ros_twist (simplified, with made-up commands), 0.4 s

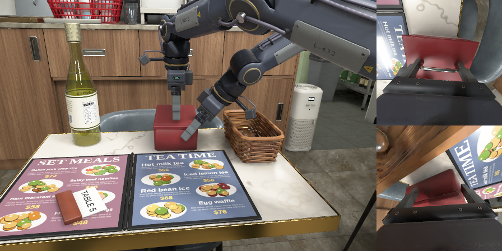R 615 211 862, 50 30 -81, -50 86 1, 110. L 678 229 902, 1 -1 -100, 82 -57 2, 93. Camera 64 668 1163, 73 -57 -38, -61 -79 2

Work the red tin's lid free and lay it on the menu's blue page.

right_twist: {linear: {x: 0.005, y: -0.002, z: -0.011}, angular: {x: 0.00, y: 0.00, z: 0.00}}
right_gripper: {position: 0.110}
left_twist: {linear: {x: -0.015, y: 0.009, z: 0.028}, angular: {x: 0.00, y: 0.00, z: 0.00}}
left_gripper: {position: 0.083}
